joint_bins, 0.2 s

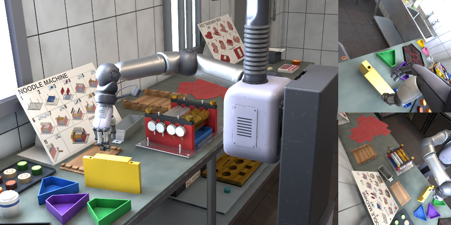R joints 102 6 88 77 -67 -73 -32, 442 155 158, 6 -25 -97, -21 94 -26, 40, tips 12 13 104, 20 65 105, 6 66 105, -9 34 55. Torso joints 771. Base. Camera -366 1136 714, 49 -80 -35, -86 -51 -3

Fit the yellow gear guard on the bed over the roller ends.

128 129 128 129 128 128 128 127 128 128 128 128 128 128 128 128 128 128 128 128 128 128 128 128
